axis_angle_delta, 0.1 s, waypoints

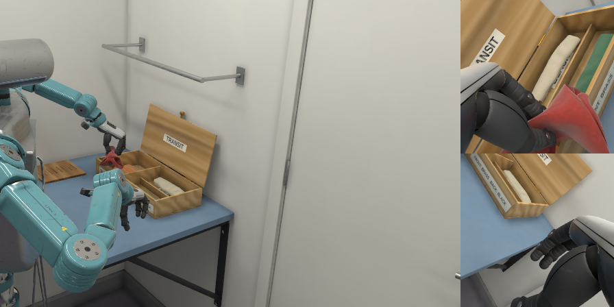R 403 -86 952, 11 13 -99, 66 73 17, 52, tips 15 13 124, 21 80 125, 4 80 125. L 413 429 952, 2 0 -100, -99 10 -2, 3, tips 13 -30 125, 23 -47 125, 3 -48 126. Base. Camera 191 -1362 1675, 34 87 -36, 94 -33 9

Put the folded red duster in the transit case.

right position: -0.1 0.1 0.0; gripper: 5.2; thumb: 0.0 0.0 0.0; index: 0.0 0.0 0.0; middle: 0.0 -0.1 0.0
left position: 1.1 2.5 0.0; rotation: -0.02 -0.03 1.00 5.8; gripper: 0.0; thumb: 0.3 -1.8 -0.5; index: -0.3 0.8 -0.4; middle: 0.2 0.6 -0.3
base: 0.0 0.0 0.0
